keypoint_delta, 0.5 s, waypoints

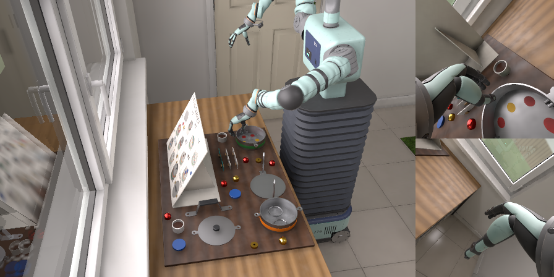R 138 896 2016, 0 100 0, -99 0 -14, 81, tips 13 -10 103, 18 89 104, 3 90 105. L 90 1074 1447, 0 100 0, 98 0 21, 21, tips 12 -22 105, 18 -56 105, 4 -56 105. Base. Camera 1954, -3 61 80, 100 4 0

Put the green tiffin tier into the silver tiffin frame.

R500500500 L497542502496500499505500501t500500500i500500500m500500500 B500500500
